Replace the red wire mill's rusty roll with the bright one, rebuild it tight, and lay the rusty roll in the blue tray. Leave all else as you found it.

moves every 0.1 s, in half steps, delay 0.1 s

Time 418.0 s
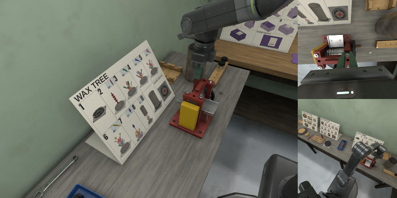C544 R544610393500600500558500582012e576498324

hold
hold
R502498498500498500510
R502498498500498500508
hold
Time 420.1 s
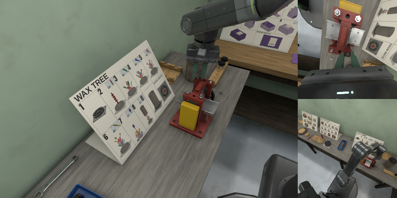C544 R544610393500600500400500500020e576498324

R500498498500384500500
R502498498500382500500
R502498498500382500500
R502498498500382500500
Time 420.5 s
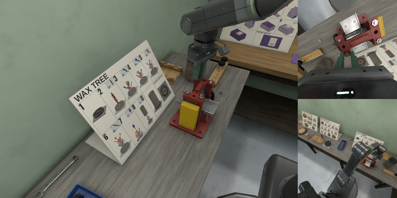C544 R544610393500600500435500424020e576498324

R500498498500382500500
R500498498502382500500
R502500498502382500500
R502498498500382500500
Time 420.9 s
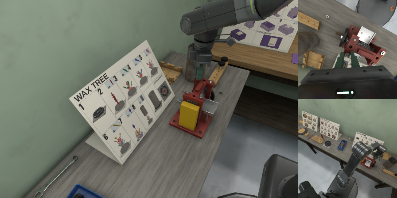C544 R544610393500600500517500401020e576498324

R500498498500384500500
R500498498500384500500
R502500498500382500500
R502500498500390500500
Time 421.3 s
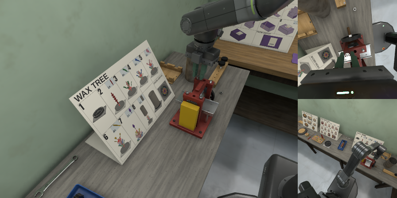C544 R544610393500600500586500449020e575498324

R502498498500430500500
hold
R500498498
hold
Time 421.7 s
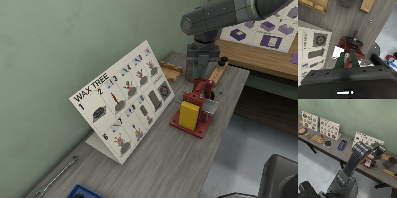C544 R544610393500600500599500489020e576498324

R500498498500500500486
hold
hold
hold
hold
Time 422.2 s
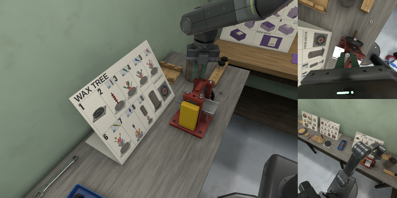C544 R544610393500600500599500489012e575498324

hold
R502500498500508500500
R502500498500548500500
R502500498502592500500
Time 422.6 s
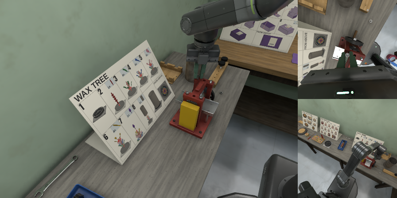C544 R544610393500600500597500475012e575498324

R502500498502614500500
R502500498500618500500
R502500498500618500500
R502500498500616500500
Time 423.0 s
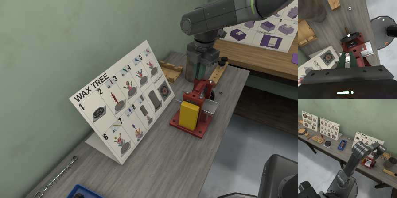C544 R544610393500600500544500410012e576498324

R502500498500616500500
R502500498500618500500
R502500498500618500500
R502500498500618500500
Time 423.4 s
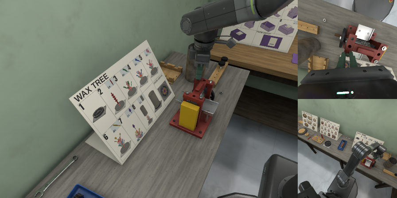C544 R544610393500600500460500408012e576498324

R502500496500618500500
R502500496500618500500
R502500496500618500500
R502500498500618500500
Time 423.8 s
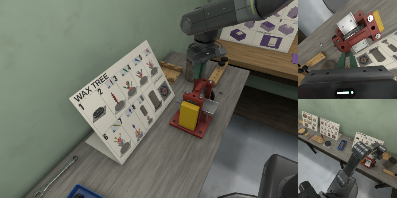C544 R544610393500600500404500472012e576498324

R502500498500616500500
R502500498500616500500
R502500498500618500500
R502500498500618500500
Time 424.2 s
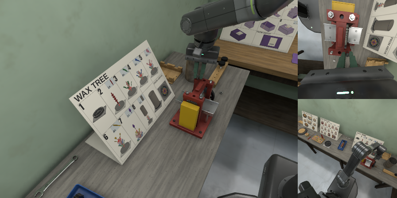C544 R544610393500600500417500555012e575498324

R502500498500618500500
R502500498500618500500
R502500498500618500500
R502500498500618500500
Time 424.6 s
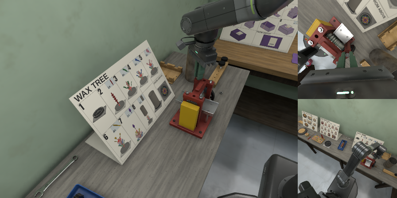C544 R544610393500600500478500598012e576498324

R502500498500618500500
R502500498500610500500
R502500498500568500500
R502500498500524500500
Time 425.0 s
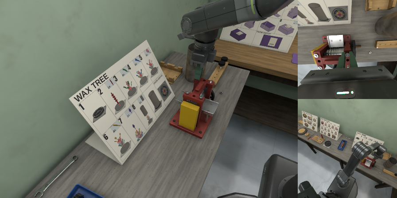C544 R544610393499600500558501582012e576498324

hold
hold
R502500498500500500510
R502500498500500500508
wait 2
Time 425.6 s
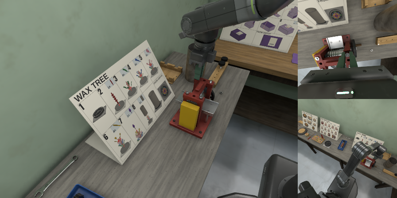C544 R544610393499600500559501581022e576498324

R500498498500492500500
R500498498500452500500
R500498498502408500500
R500498498502388500500
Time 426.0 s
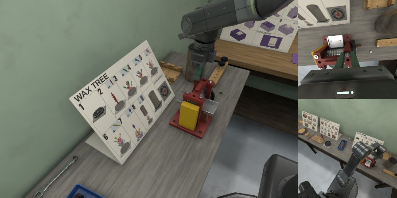C544 R544610393500600500538501592020e576498324

R500498496500384500500
R502498496500382500500
R502498498500382500500
R502498498500382500500
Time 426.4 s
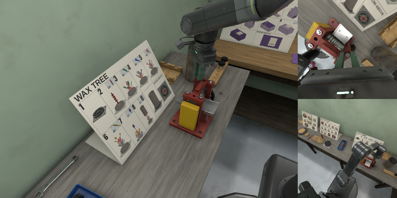C544 R544610393500600500464500593020e576498324

R500498498500382500500
R500498498500382500500
R500498498500382500500
R502500498500382500500
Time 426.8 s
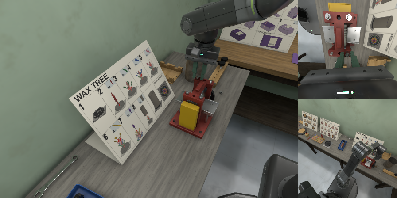C544 R544610393500600500402500522020e575498324

R502500498500382500500
R502498498500384500500
R500498498500384500500
R500498498500382500500
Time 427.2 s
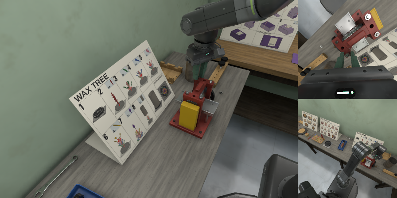C544 R544610393500600500420500440020e575498324

R502498498500382500500
R502498498500382500500
R502498498502382500500
R500500498502382500500
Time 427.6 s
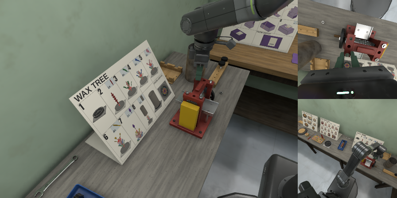C544 R544610393500600500495500400020e575498324

R500498498500382500500
R500498498500382500500
R502498498500384500500
R502500498500384500500
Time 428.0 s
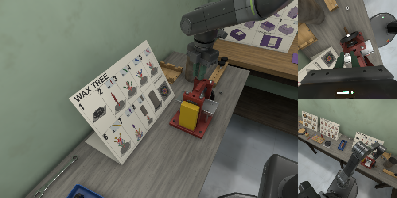C544 R544610393500600500573500432020e575498324

R502500498500390500500
R500498498500430500500
hold
hold
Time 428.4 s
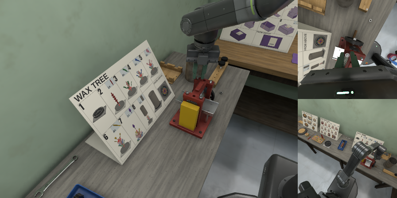C544 R544610393500600500599500489020e575498324

hold
R502498498500500500486
hold
hold
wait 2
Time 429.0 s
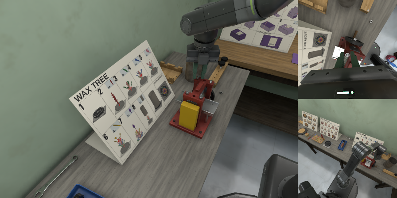C544 R544610393500600500599500489012e575498324

hold
R502500498500526500500
R502500498502572500500
R502500498502604500500
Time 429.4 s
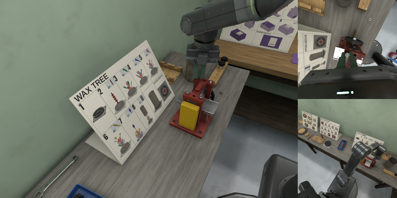C544 R544610393500600500594500465012e575498324

R502500498500616500500
R502500498500618500500
R502500498500618500500
R502500498500618500500
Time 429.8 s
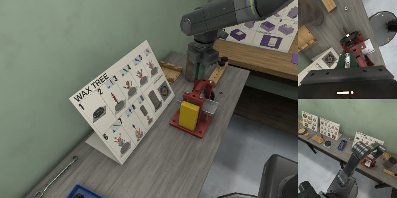C544 R544610393500600500534500406012e575498324

R502500498500618500500
R502500498500618500500
R502500498500616500500
R502500496500616500500
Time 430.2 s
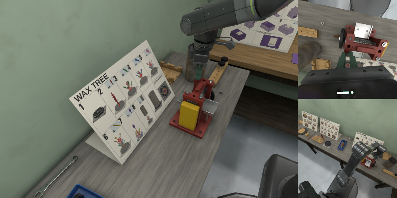C544 R544610393500600500450500413012e575498324

R502500496500618500500
R502500496500618500500
R502500496500618500500
R502500496500618500500
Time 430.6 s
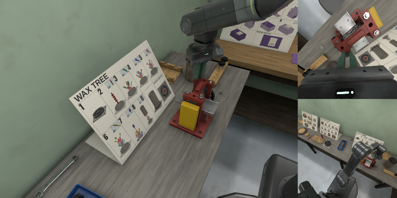C544 R544610393500600500404500472012e575498324

R502500496500618500500
R502500496500618500500
R502500496500618500500
R500500496500616500500
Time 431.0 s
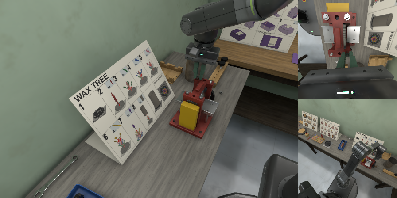C544 R544610393500600500423500564012e575498324

R500500496500616502500
R500500496500618502500
R500500496500618500500
R500500498500618500500
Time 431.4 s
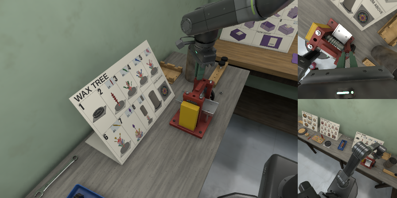C544 R544610393500600500500500600012e575498324

R500500498500618500500
R500500498500592500500
R500500498500546500500
hold
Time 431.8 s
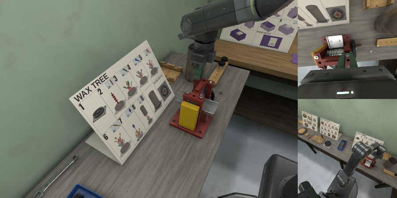C544 R544610393500600500559500581012e575498324

hold
R500500498500498500510
R500500498500500500508
hold
hold
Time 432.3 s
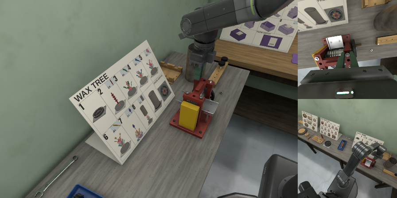C544 R544611393500600500560500580022e575498324

R502498498500490502500
R502498498500450502500
R502498498500408500500
R500498498500388500500
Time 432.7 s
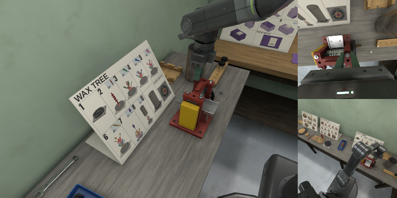C544 R544611393499600500538501592020e575498324

R500498498500384500500
R502498498500382500500
R502498498500382500500
R502498498500382500500
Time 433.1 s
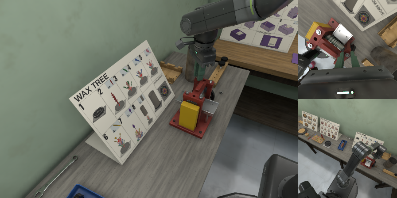C544 R544611393500600499454501589020e575498324

R500498498500382500500
R500498496500382502500
R502498498500382502500
R502498498500382500500
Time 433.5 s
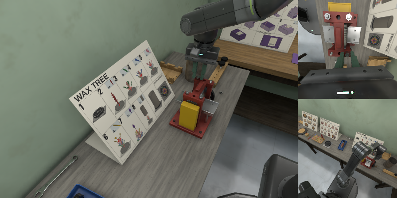C544 R544610393500600499402500522020e575498324

R502500498500382500500
R500500498500384500500
R502498498500384500500
R500498498500382500500
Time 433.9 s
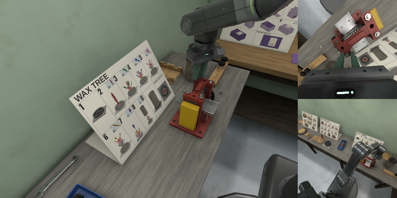C544 R544611393500600499420500440020e575498324

R502498498502382500500
R502498498502382500500
R500498498500382500500
R500500498500382500500
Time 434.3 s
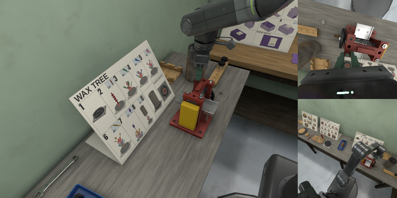C544 R544610393500600500495500400020e575498324

R500500498500382500500
R502498498500382500500
R502498498500382500500
R502498498500384500500
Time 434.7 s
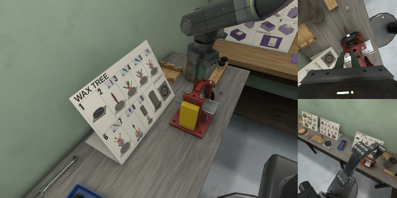C544 R544611393500600500574500432020e575498324

R500498498500392500500
R500498498500430500500
hold
hold
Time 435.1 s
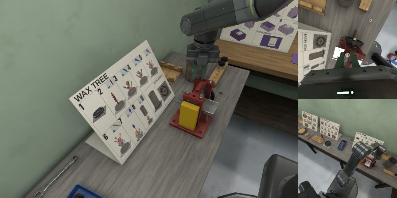C544 R544611393500600500599500489020e575498324

hold
R502498498500500502486
hold
hold
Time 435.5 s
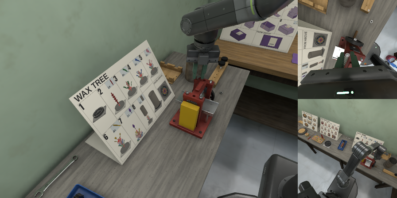C544 R544610393500600500599500489020e576498324

hold
hold
hold
R502500498502526500500
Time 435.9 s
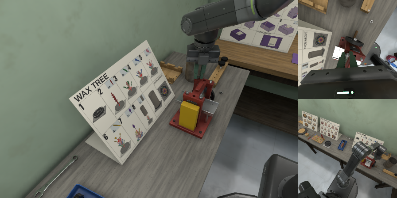C544 R544610393500600500599500489012e576498324

R502500498500572500500
R502500498500606500500
R502500498500616498500
R502500498500618498500
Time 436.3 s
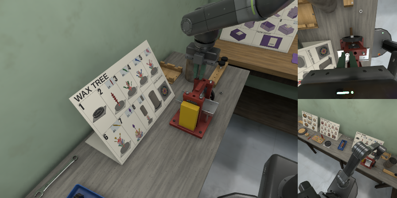C544 R544610393500600500578501437012e576498324

R502500498500618500500
R502500498500618500500
R502500498500618500500
R502500498500616500500
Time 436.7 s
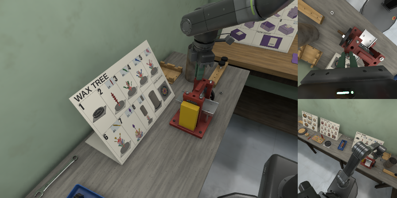C544 R544611393500600500491500400012e575498324

R502500498500616500500
R502500498500618500500
R502500496500618500500
R502500498500618500500
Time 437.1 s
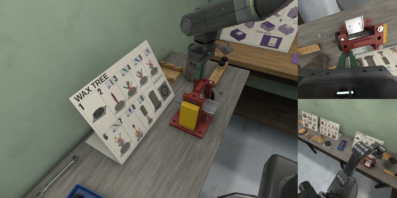C544 R544611393500600500418500442012e575498324

R502500498500618500500
R502500498500618500500
R502500498500618500500
R502500498500618500500
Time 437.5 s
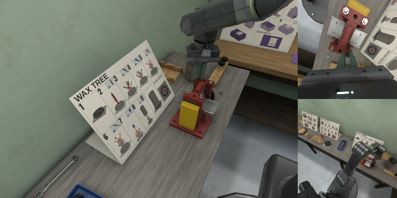C544 R544611393500600500403500526012e575498324

R502500498500618500500
R502500498500618500500
R502500498500616500500
R502500498500616500500
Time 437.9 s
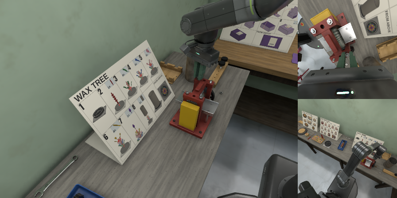C544 R544611393500600499457500590012e575498324

R502500498500618500500
R502500498502618500500
R502500498502618500500
R502500498500592500500
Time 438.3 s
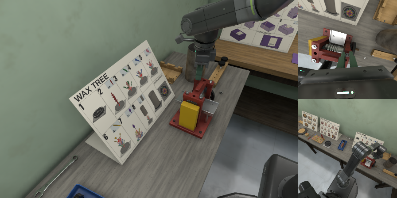C544 R544611393499600500542500591012e576498324

R502500498500546500500
hold
hold
R502500498500500500510
R502500498500500500508
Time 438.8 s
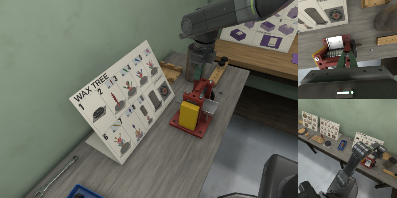C544 R544611393499600500560500580012e576498324

hold
R500498498
R500498498500492500500
R500498498500450500500
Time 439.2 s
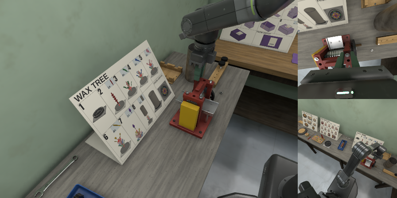C544 R544611393499600500559500581020e575498324

R500498498500408500500
R500498498500386500500
R502498498500382500500
R502498498500382500500
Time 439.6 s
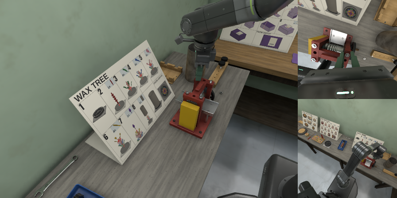C544 R544611393500600499496501600020e575498324

R502498498500382500500
R500498498500382500500
R500498498500384502500
R500498496500384502500
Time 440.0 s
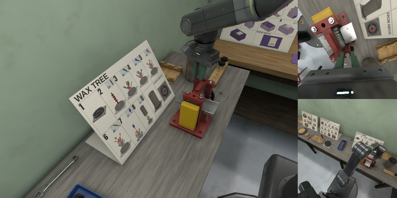C544 R544611393500600499421501561020e575498324

R502498498500382500500
R502498498500382500500
R502500498500382500500
R502500498500382500500
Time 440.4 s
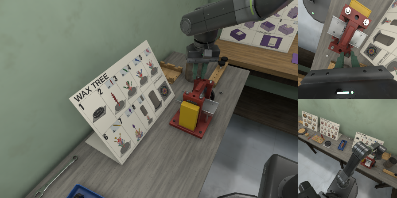C544 R544611393500600499402500479020e575498324

R500498498500382500500
R500498498500382500500
R500498498502382500500
R502498498500384500500
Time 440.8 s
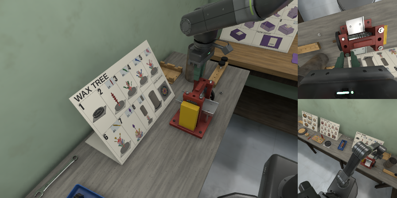C544 R544611393501600500454500411020e575498324

R502498498500384500500
R502500498500382500500
R500498498500382500500
R500498498500382500500
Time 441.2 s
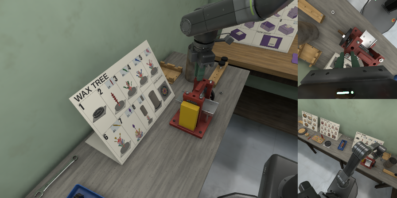C544 R544611393501600500538500407020e575498324

R500498498500382502500
R502500498500382502500
R502498498500390500500
R502498498500432500500
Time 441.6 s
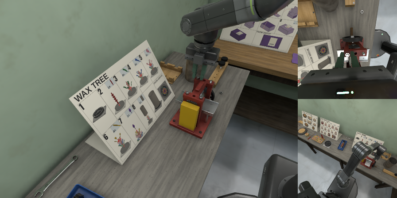C544 R544611393500600500595500469020e575498324

R500498498502476500500
R502498498502496500500
hold
hold
